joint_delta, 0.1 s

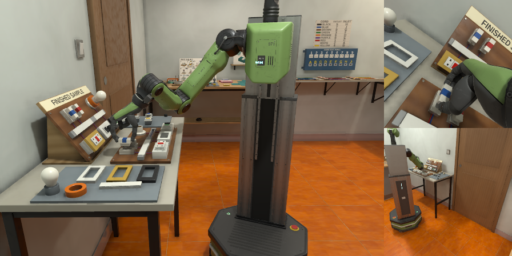R joints 19 35 101 -102 62, 507 -443 874, 2 -1 -100, 37 -93 2, 40, tips 15 19 124, 24 74 125, 6 74 125, -11 43 56. Torso joints 669. Base. Camera 1319 157 1200, -89 -36 -28, -37 93 -1

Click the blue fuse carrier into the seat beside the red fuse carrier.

R498498494505499485t502529492i499485497m499486496r500500500 B500500500
